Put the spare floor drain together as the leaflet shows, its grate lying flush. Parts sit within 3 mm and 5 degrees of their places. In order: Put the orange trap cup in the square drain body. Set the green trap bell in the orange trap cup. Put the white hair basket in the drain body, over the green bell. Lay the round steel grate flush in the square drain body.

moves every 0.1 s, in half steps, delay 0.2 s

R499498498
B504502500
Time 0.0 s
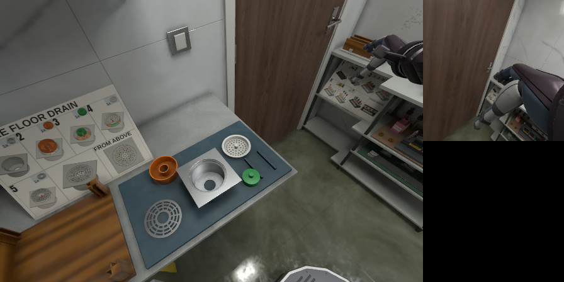C550 R591568364481581556550459576081t513490603i518589604m503590605r489590602l476588586e641503312

B514506500
B528512500
B540517500
B549521501
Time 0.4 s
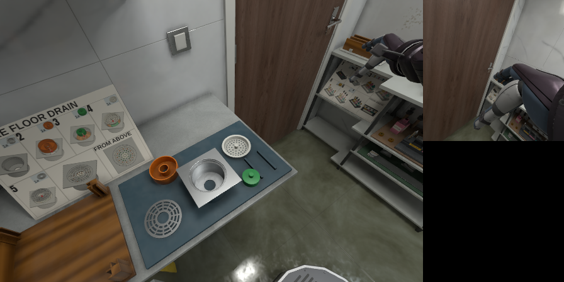C550 R589567365480580556550459576081t513490603i518589604m503590605r489590602l476588586e639503313

R490504503 B554523501
B555524501
B552522500
B544519500
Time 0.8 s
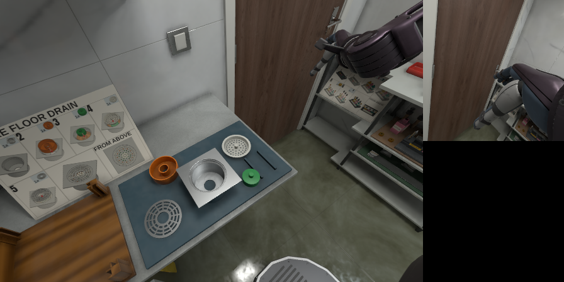C550 R567568377481581556550459577081t513490603i518589604m503590605r489590602l476588586e619503323

B533514500
B520509501
hold
hold
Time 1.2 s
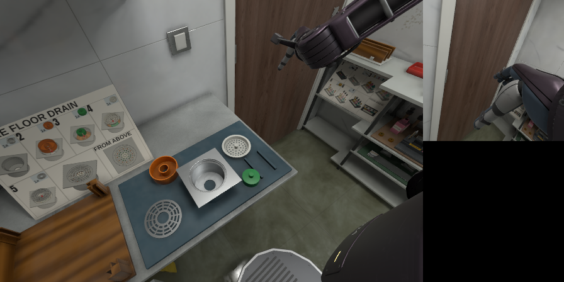C550 R549569387481581556549459577081t513490603i518589604m503590605r489590602l476588586e602504333

hold
hold
hold
hold
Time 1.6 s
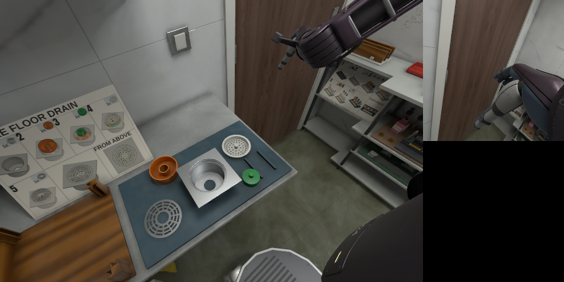C550 R550568386480581556550459577081t513490603i518589604m503590605r489590602l476588586e600504334

hold
hold
hold
hold
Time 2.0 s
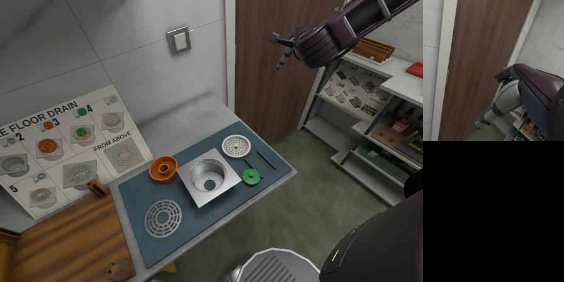C550 R549568387480581556549459577081t513490603i518589604m503590605r489590602l476588586e600504334

Ri501500500r500489501l500497502
Rm501500500r500467495l501480506
Ri502500500m502500500r501448474l505453495
Rr502455458l506448471
Rr502477459l504466461
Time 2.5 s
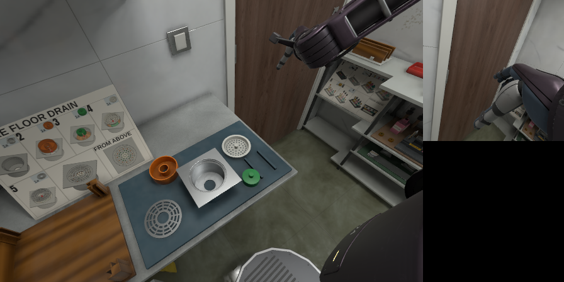C550 R549568387480581556549459577081t513490603i518589604m503590605r489577603l477583588e600504334

Rr500495476l501490468
Rr500500492l500500486
Rr500500498
R500500497r501500499l501500498
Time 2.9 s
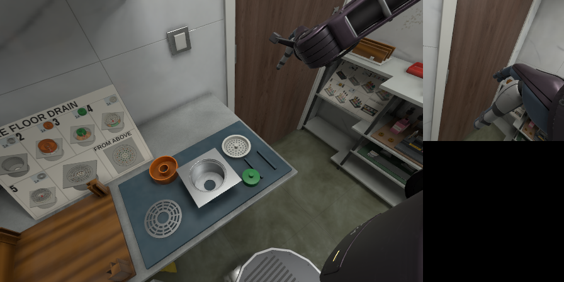C550 R549568387480581556549459577081t513489603i520589604m505590605r491534558l482532555e600504334

R507502499497504505500
R518504503491510515500r500500499e524504498
R532510505485518525500e537508495
R542516504478524533500e552512494
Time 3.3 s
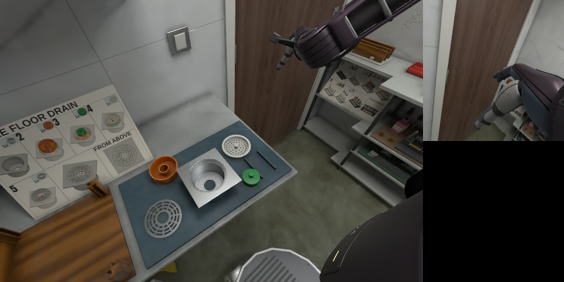C550 R550568387480581555550460577081t513489603i520589604m505590605r492534556l482533550e600504334

R548522502473530546500e566520492
R548528499467536558500e578528491
R545534494460542571500e588540490
R534538488455544581500e594552488
